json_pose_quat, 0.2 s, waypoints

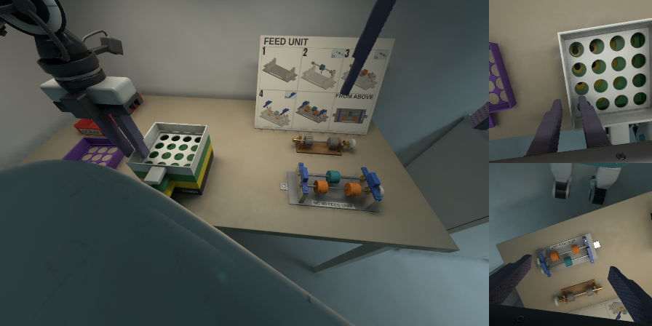R 402 -27 306, 0 0 -100, 0 100 0, 128. L 225 410 122, 0 -1 -100, 46 -89 0, 28. Camera 135 41 407, 54 34 -77, 54 -84 0
{"right": {"position": [0.402, -0.027, 0.306], "rotation": [0.000, 0.000, 1.000, 0.000], "gripper": 0.128}, "left": {"position": [0.225, 0.410, 0.122], "rotation": [0.002, 0.972, 0.234, -0.003], "gripper": 0.028}}

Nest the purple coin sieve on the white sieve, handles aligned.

{"left": {"position": [0.225, 0.410, 0.130]}}
